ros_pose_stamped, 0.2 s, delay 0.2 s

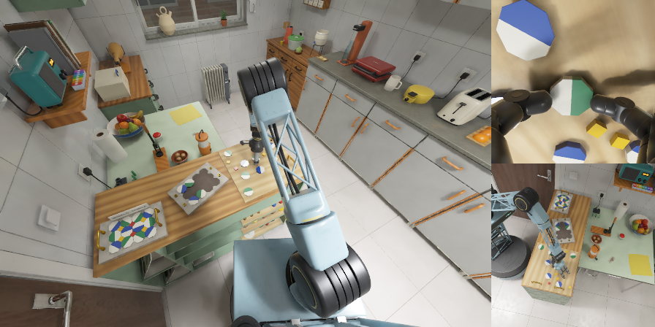R 753 101 23, 1 0 -100, 100 -10 1, 43, tips 0 -36 159, 30 113 167, 0 30 160, -30 111 168. Base. Camera 15 200 908, 62 -3 -79, -4 -100 0
pose: {position: {x: 0.7526, y: 0.1008, z: 0.0230}, orientation: {x: 0.741, y: 0.671, z: 0.003, w: 0.001}}
gripper: {position: 0.0430}
thumb: {thumb_x: 0.0000, thumb_y: -0.0364, thumb_z: 0.1588}
index: {index_x: 0.0303, index_y: 0.1125, index_z: 0.1671}
middle: {middle_x: 0.0000, middle_y: 0.0298, middle_z: 0.1599}
ring: {ring_x: -0.0303, ring_y: 0.1107, ring_z: 0.1679}
base: {forward: 0.0000, left: 0.0000, turn_left: 0.000}

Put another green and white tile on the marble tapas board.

pose: {position: {x: 0.7392, y: 0.1223, z: 0.0497}, orientation: {x: 0.696, y: 0.718, z: 0.004, w: 0.002}}
gripper: {position: 0.0280}
thumb: {thumb_x: 0.0000, thumb_y: -0.0343, thumb_z: 0.1580}
index: {index_x: 0.0303, index_y: 0.1143, index_z: 0.1653}
middle: {middle_x: 0.0000, middle_y: 0.0258, middle_z: 0.1588}
ring: {ring_x: -0.0303, ring_y: 0.1067, ring_z: 0.1699}
base: {forward: 0.0001, left: 0.0000, turn_left: 0.000}
